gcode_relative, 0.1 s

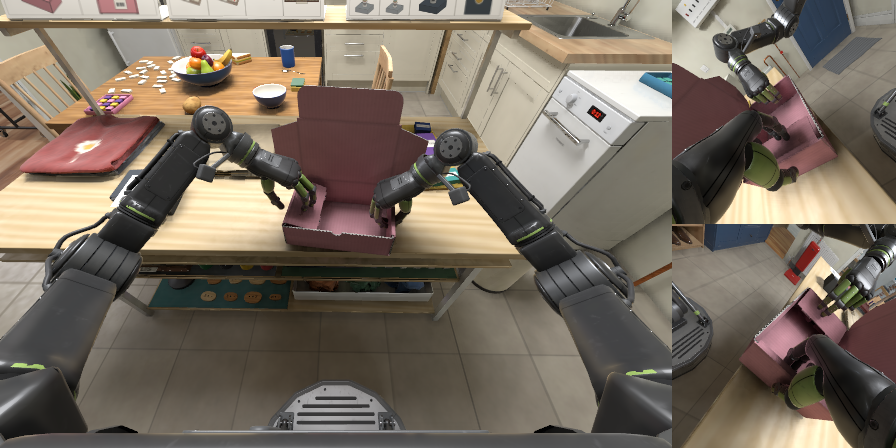R 490 -123 835, 1 -2 -100, -3 100 -2, 4, tips 16 30 124, 21 50 121, 5 49 120, -11 46 59, -22 42 51. L 512 103 878, 0 -14 -99, 9 99 -14, 48, tips 15 -19 124, 24 -75 125, 6 -88 129, -10 -40 66, -21 -39 60. Base. Head 0 50. Camera 94 1 1302, 64 0 -76, 0 -100 0

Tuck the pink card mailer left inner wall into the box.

T1 G91 G1 X0.8 Y-0.2 Z-0.6 A0.0 B0.0 C0.0 S0.4
T2 G91 G1 X0.8 Y-0.4 Z-1.1 A0.1 B0.1 C-0.1 S47.3
T2 M100 (middle) 0.1 13.2 -1.4
